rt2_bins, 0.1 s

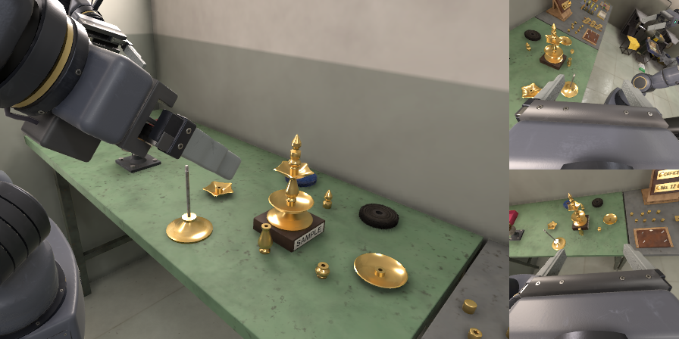R 210 -438 394, 77 19 -61, 18 -98 -8, 110. L 365 82 384, 9 -88 -47, -92 -25 30, 110. Base. Camera 63 -711 510, 60 68 -43, 76 -65 4

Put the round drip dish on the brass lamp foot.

0 128 128 128 128 128 128 0 128 128 128 128 128 128 0 132 128 117
